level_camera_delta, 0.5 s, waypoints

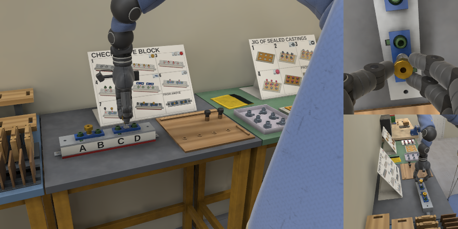R -154 415 963, 0 100 3, -22 -3 97, 16, tips 0 -20 176, 15 20 178, -15 18 178. Camera 520, 0 39 92, 100 0 0

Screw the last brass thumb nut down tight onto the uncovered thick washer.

R499512500500500500485t500505498i500495498m500495498
